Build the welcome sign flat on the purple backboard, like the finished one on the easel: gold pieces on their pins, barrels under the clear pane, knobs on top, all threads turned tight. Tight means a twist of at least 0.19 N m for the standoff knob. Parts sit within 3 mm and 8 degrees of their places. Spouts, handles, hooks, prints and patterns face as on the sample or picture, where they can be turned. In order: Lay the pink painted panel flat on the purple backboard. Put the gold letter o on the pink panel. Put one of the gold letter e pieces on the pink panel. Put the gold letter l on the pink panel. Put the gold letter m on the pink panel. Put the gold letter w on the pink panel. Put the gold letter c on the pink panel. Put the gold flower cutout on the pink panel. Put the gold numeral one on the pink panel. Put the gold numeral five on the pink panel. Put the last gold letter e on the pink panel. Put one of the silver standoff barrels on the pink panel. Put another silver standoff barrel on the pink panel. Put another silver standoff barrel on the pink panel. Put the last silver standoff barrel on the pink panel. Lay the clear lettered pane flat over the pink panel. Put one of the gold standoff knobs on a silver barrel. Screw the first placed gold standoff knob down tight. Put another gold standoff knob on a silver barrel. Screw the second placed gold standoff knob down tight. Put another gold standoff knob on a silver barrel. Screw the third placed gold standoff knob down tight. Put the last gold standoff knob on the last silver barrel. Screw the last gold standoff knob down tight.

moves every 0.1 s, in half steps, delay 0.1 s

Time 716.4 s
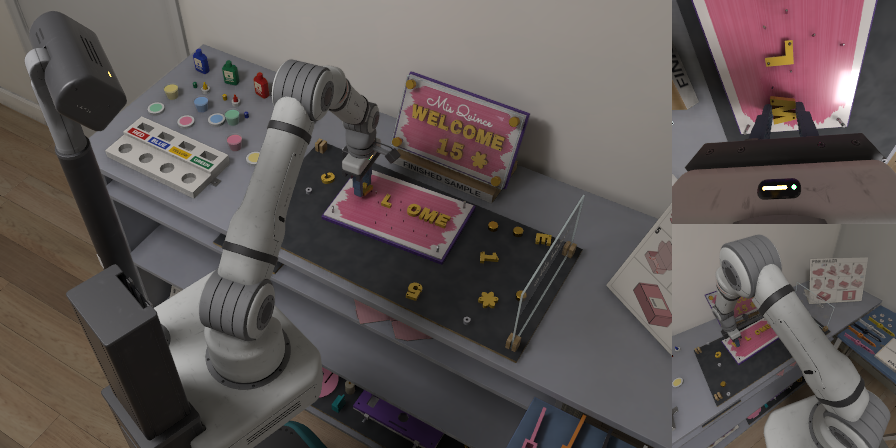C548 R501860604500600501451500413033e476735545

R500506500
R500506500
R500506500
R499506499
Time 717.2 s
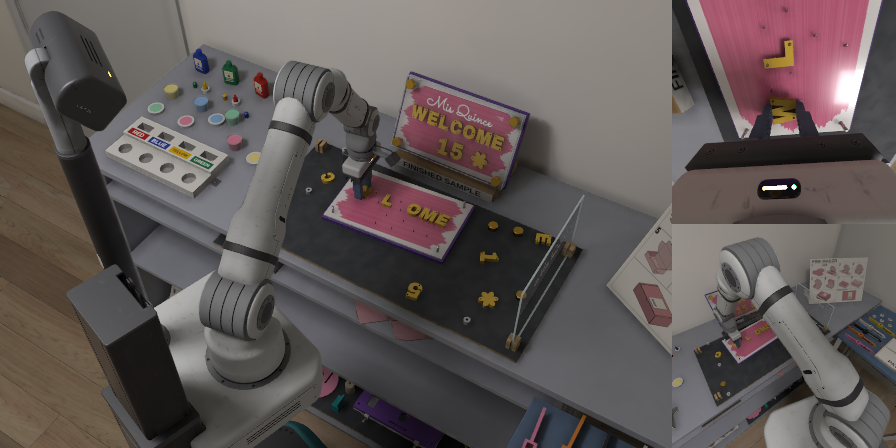C548 R501862604500600501451500413033e477736546

R500500500500498500509
R500500500
hold
hold
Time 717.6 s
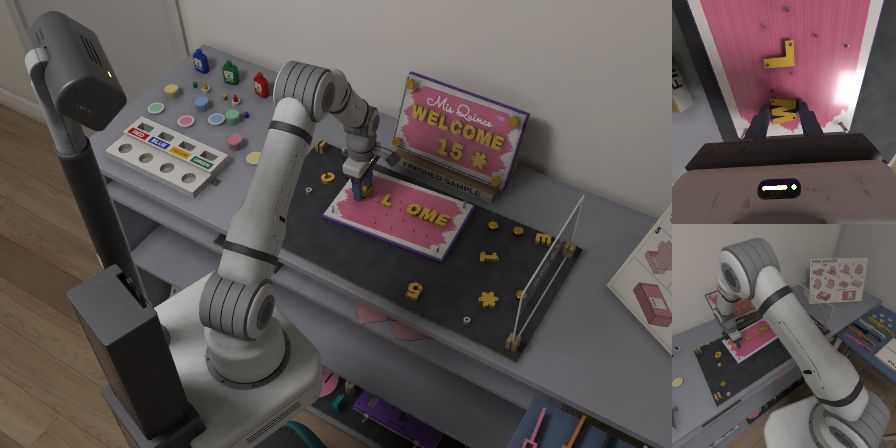C548 R501863604500600501451500413042e477736546

hold
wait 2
R500488500
R497474503500502500505
R489458508500510500500
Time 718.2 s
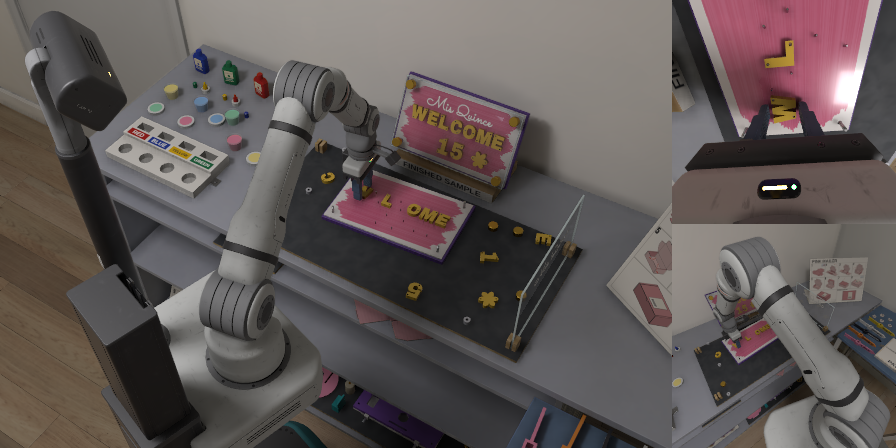C548 R501861604500600501451500413042e476736546

R476452518500522500500
R454460533500542500500
R436474548500558500500
R430490554499564499500
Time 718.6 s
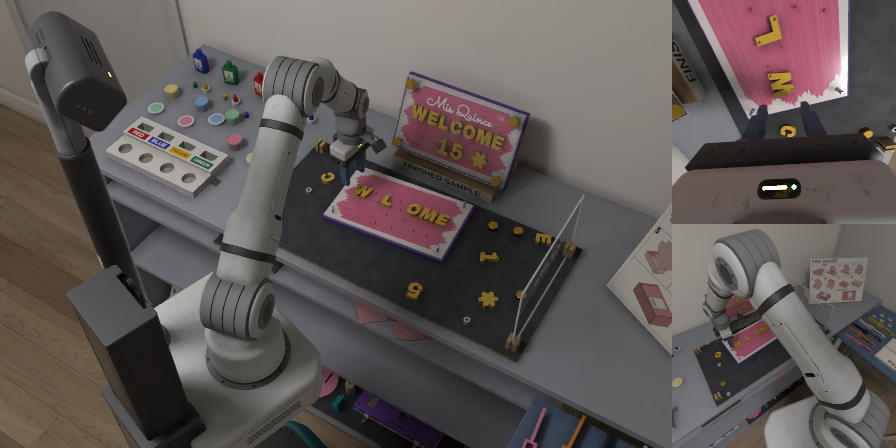C548 R494852609500600501432500427047e472732545

R434504550500562500500
R448520539500552500500
R464530526500538500500
R480528514501520501500
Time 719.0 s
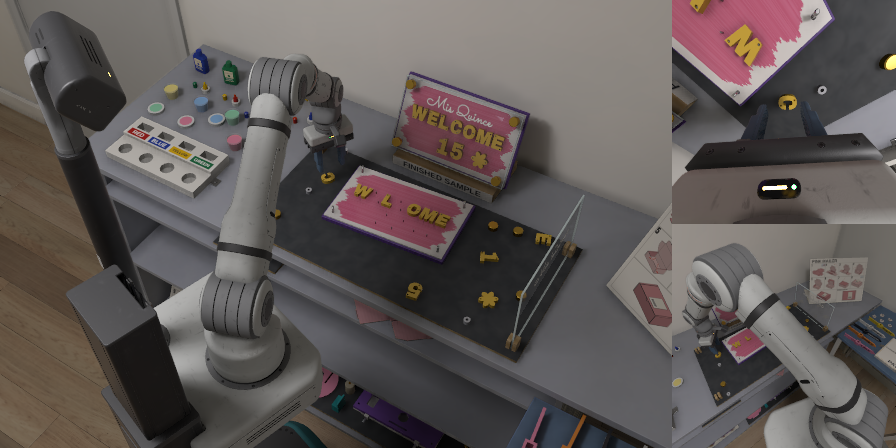C548 R481854619500600500408500461047e464736550

R494520503
R500510500
R500506500
hold
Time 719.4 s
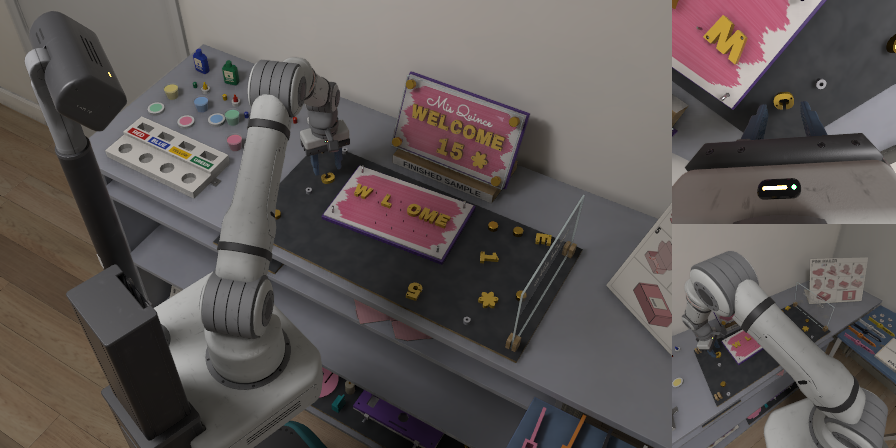C548 R480858620500600501406500466047e463739553

hold
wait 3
R500508500
R500518500
R500528500
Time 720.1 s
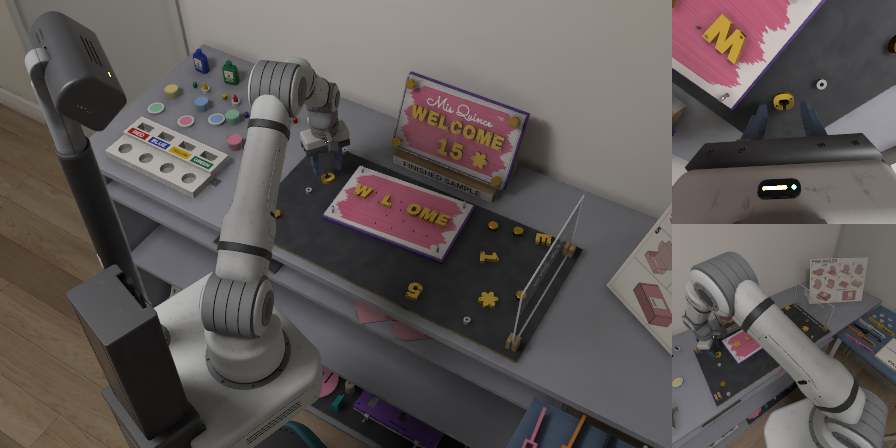C548 R480859620500600501406500466047e464739553

R500532500
R500526500
R500514500500500500477
R500506500
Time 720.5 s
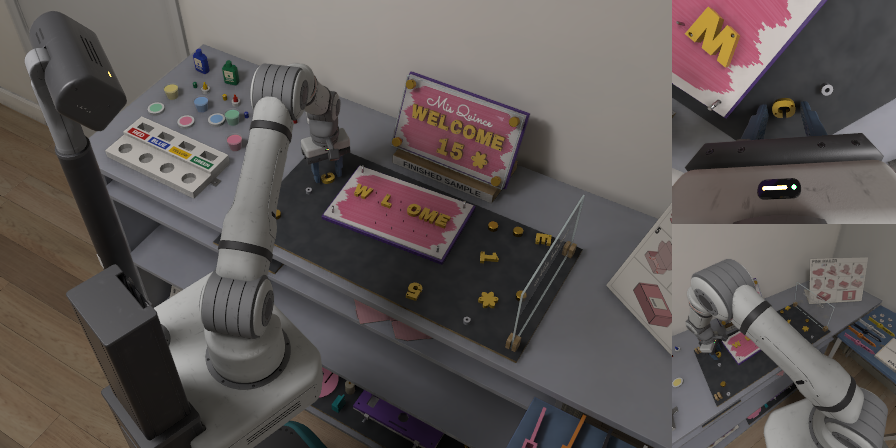C548 R480865620500600500406500466047e464743555

hold
R500502500
hold
hold
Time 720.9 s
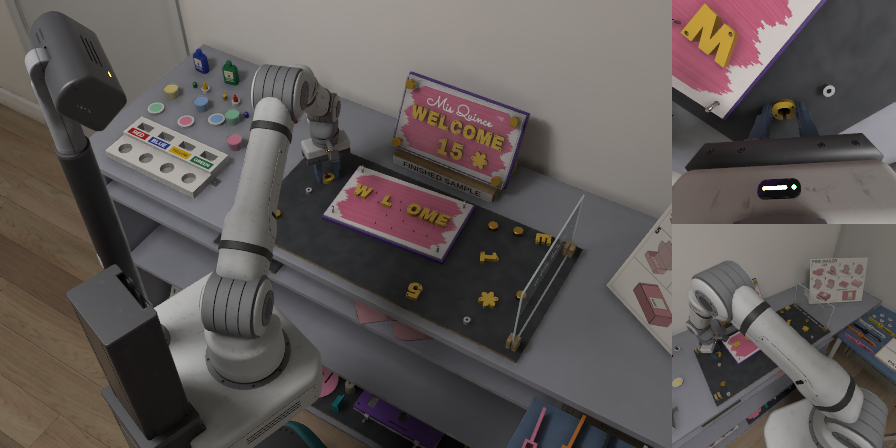C548 R480866620500600501406500466033e464744556

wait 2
R501488499
R503472497500502500500
R513458490500516500500
R526452483500534500500
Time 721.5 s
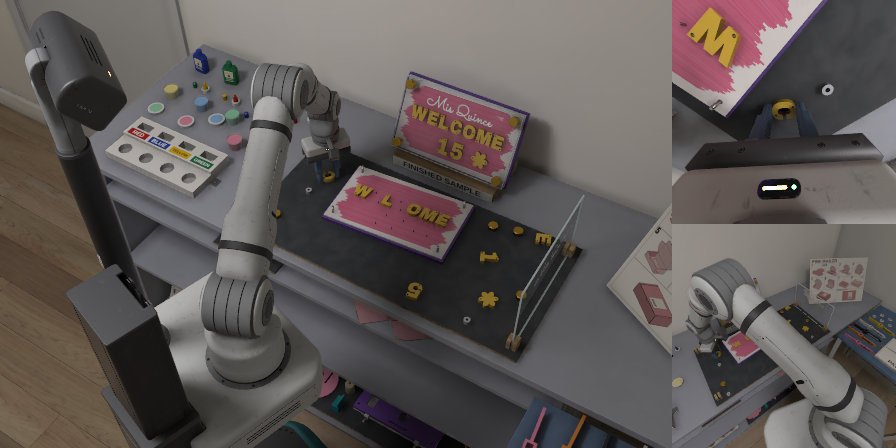C548 R480863620500600501406500466032e464742554

R541458474500560500500
R553470466500582500500
R560480461500594500500
R561488460499596501500
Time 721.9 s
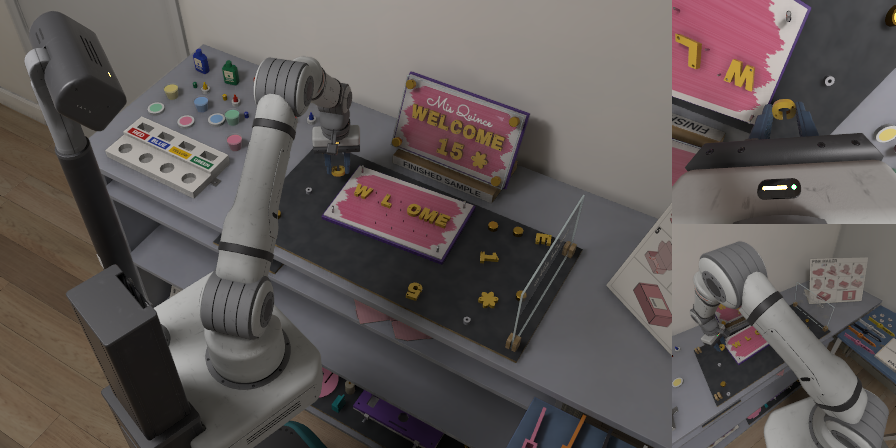C548 R488855615500600501400500509032e468735549

R563492459499598501500
R563496459499598499500
R564496460499598499500
R563498459500598500500
